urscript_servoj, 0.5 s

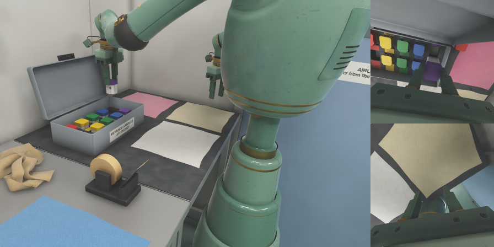R joints 1 4 -39 115 63 -146 99, 264 -69 130, 0 0 -100, 0 -100 0, 49. L joints 45 24 -38 66 80 -116 83, 523 265 165, -1 -1 -100, 40 -92 0, 35. Torso joints 539. Base. Camera -351 743 455, 63 -66 -42, -69 -72 9
servoj([0.0196, 0.0743, -0.6752, 1.9999, 1.0928, -2.5537, 1.7285]) # right
rq_move(141) # right
servoj([0.7921, 0.4120, -0.6687, 1.1435, 1.4015, -2.0173, 1.4463]) # left
rq_move(174) # left
set_torso([0.539])
set_base([0.000, 0.000, 0.0000])

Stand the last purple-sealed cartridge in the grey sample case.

servoj([0.0198, 0.0746, -0.6743, 1.9996, 1.0939, -2.5533, 1.7278]) # right
servoj([0.8193, 0.3876, -0.6711, 1.0871, 1.3753, -1.9901, 1.4217]) # left
rq_move(187) # left
set_base([0.000, 0.000, 0.0001])
